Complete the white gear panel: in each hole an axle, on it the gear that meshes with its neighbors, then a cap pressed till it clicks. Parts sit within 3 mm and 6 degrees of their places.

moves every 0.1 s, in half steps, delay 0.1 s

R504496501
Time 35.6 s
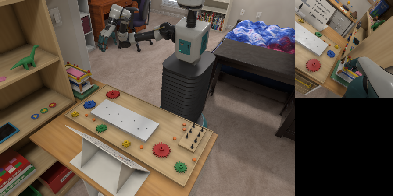C541 R440652554500600500443500418096t515488623i521606624m504606625r487607622l472604602e459670619

Rm500498500
R502496498i498500500m500481499r500489501l500498501
Ri496500500m500456485r500458494l502476507
Ri495500500m502444462r502436467l506446496
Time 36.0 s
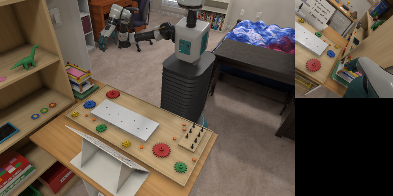C541 R440652554500600500443500418092t515488623i519606624m504585623r487592623l472598605e459670619

Rm502457456r503448447l507438468
Ri498500500m502481468r502475456l504461454
R504496501l502488462
Rm500499494
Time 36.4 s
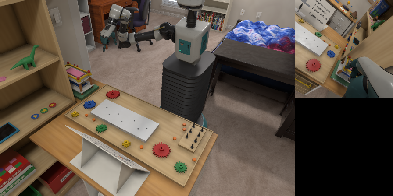C541 R440652554500600500443500418071t515488623i516605624m506544579r490539571l478539565e459670619

Rt500501500i499499500m500500495r500501495l501500494
Rt500511501i499489501
R505496497t500512501l500500499
Rt500515501i500485501
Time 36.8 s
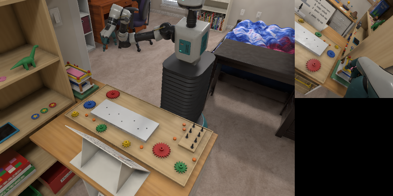C541 R440652554500600500443500418058t515496624i515596625m506544574r490540567l479539560e459670619

R507496495t500513500i500487500
R505496497498500502500t500513500i500487500
R504494499t500513500i500488500
R504494501500500500500t500512500i500488500
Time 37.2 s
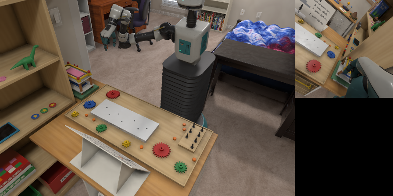C541 R440652554500600499443499418035t515512624i515581625m506544574r490540567l479539560e459670619

Rt500510500i500488500
Rt500509500i500488500
R502496500t500509500i500495500
R504490503t500508500i500495500
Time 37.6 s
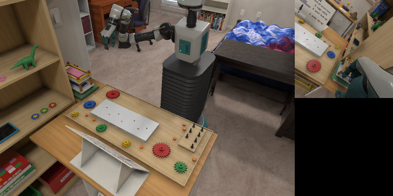C541 R441652553500600499443499418018t515522624i515568625m506543574r490540567l479539560e459670618

R505472505498500502500t500502499i500495499r500500499l500500499e502478514
R509448507495500503500t500505498i501489498m500500497r500500497l500500498e504458517
R513424512493500505500t500502500i500498500m501500500r500500499l501500500e506442513
R514416514495500503500t500506499i500497499m500500499r500500499l501500499e503442506
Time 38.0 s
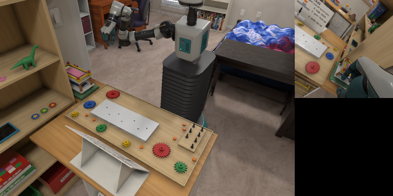C541 R441645555498600497443497418008t515529623i516560624m506543573r490540565l478539558e459666619

R513418512495500503500t500498501i500503501m500500502r500500501l500500501e505440507
R509422509495500503500t500499501i500503501r500500501l500500501e506440513
R509426509495500503500e506442515
R511426510495500503500e506440517
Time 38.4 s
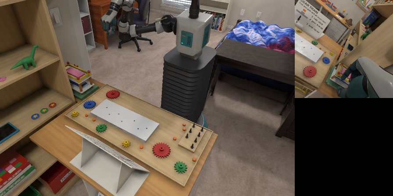C541 R443627558496600493443492418009t515529624i516564626m506543574r490540566l479539559e460651620

R511428510e506442517
R511430510497500504500e506442517
R511430508497500504500e504442517
R509434505e504444515
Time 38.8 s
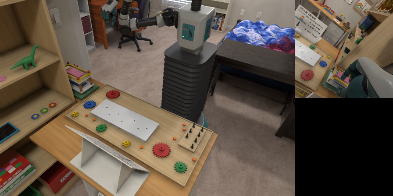C541 R445613560493599490443488418010t515529625i516564626m506543574r490540566l479539560e461639621

R507446505498500502500e507448525
R506466503e504464527
hold
hold
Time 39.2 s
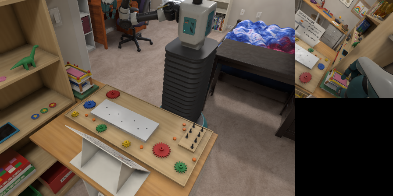C541 R446606561493599489444487419009t515529625i516564626m506543574r490540566l479539560e462632623

hold
hold
hold
hold
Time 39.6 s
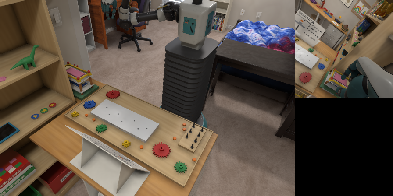C541 R445607560493599489444487419009t515529625i516564626m506543574r490540566l479539560e462632623

B500501505
B501503516
B503506529
B504508542
B505510554
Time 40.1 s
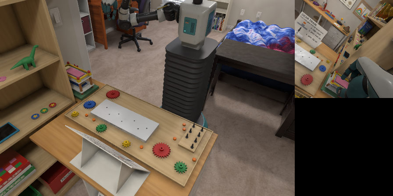C541 R448606552493599488448486415010t515529625i516564626m506543574r490540566l479539560e461632611

B505512563
B505514571
B505515575
B506515579
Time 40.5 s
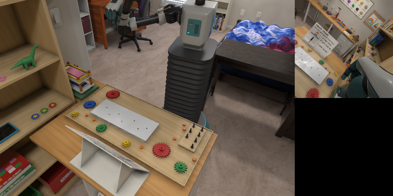C541 R462607522496599487465487407009t515529625i516564626m506543574r490540566l479539560e463632582

B506515579
B506515576
B506514570
B505512563
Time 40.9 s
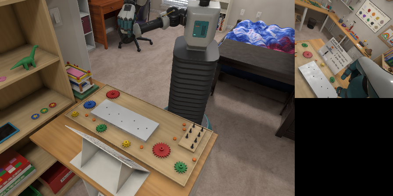C541 R485607491499599487487487402009t515529625i516564626m506543574r490540566l479539560e472632551

B504510554
B503508542
B502505529
B501503515
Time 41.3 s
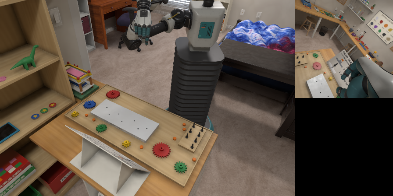C541 R502606476500599487500487401009t515529625i516564626m506543574r490540566l479539560e479632537

hold
hold
hold
hold
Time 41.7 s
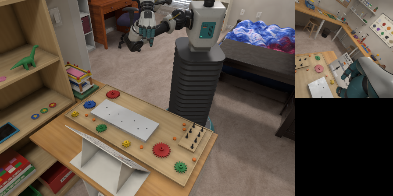C541 R505606473501599487503487401009t515529625i516564626m506543574r490540566l479539560e481632533

hold
hold
R504498499
R505502491500496500500
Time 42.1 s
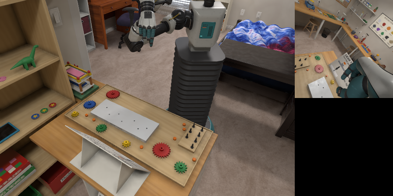C541 R505606473501599487503487401009t515529625i516564626m506543574r490540566l479539560e481632533

R509508481500492500500
R512516471500488500500
R515524462500486500500
R519534452502482500500
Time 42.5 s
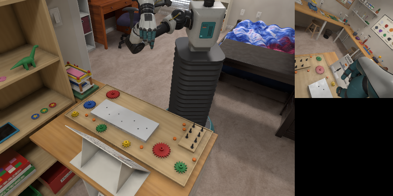C541 R506610469502599487509487401009t515529625i516564626m506543574r490540566l479539560e485637529

R525542447502480500500
R530554442502476500500
R537564438502474500500
R545572436502474500500
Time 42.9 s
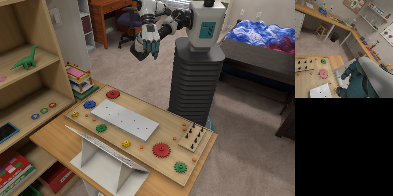C541 R511620457504599489524489404009t515529625i516564626m506543574r490540566l479539560e496646521

R553580437502472502500
R563588440504470503500
R570594447503470505500
R577596454503470505500
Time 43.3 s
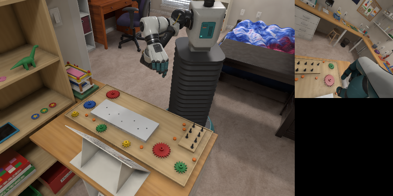C541 R520635445505600492541491409009t515529625i516564626m506543574r490540566l479539560e508654515

R584598461503468505500
R587594469503470505500
R590590476503470505500
R587582486503472505500
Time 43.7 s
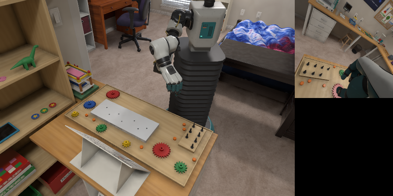C541 R538658436503600497562496421009t515529625i516564626m506543574r490540566l479539560e532665511

R582572491501472504500
R575564498501476504500
R566554501502478502500
R556540504500482502500
